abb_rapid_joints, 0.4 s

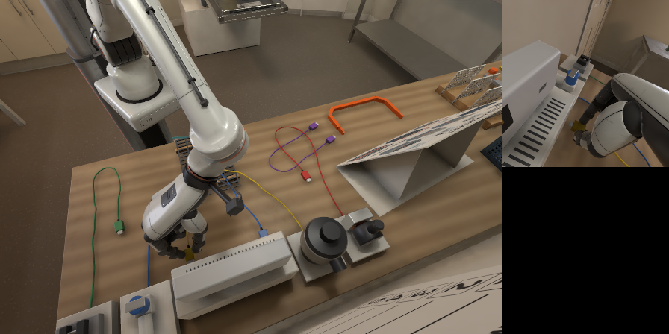R joints 8 35 88 -66 76 114, 678 -240 64, 23 -10 -97, -43 -90 -1, 5, tips 22 47 176, 22 82 178, 10 64 89, -14 61 80, -31 59 72. Torso joints 506. Base. Camera 878 -240 604, -39 41 -82, 72 69 0
MoveAbsJ [8.1,35.1,87.8,-65.6,75.6,114.0], vmax, fine, tool0;
g_MoveTo 4.6;
Set_thumb [21.8,47.1,176.1];
Set_index [22.4,82.0,178.1];
Set_middle [9.6,64.1,88.5];
Set_ring [-14.1,60.8,79.5];
Set_little [-31.1,59.2,72.4];
Set_torso [506.2];
Set_base [0.0,0.0,0.0];

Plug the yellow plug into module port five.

MoveAbsJ [8.4,36.1,86.0,-65.5,76.0,112.9], vmax, fine, tool0;
g_MoveTo 0.0;
Set_thumb [25.1,72.0,168.1];
Set_index [26.5,57.0,168.1];
Set_middle [9.5,64.1,88.4];
Set_ring [-14.2,60.5,79.4];
Set_little [-30.2,58.6,72.5];
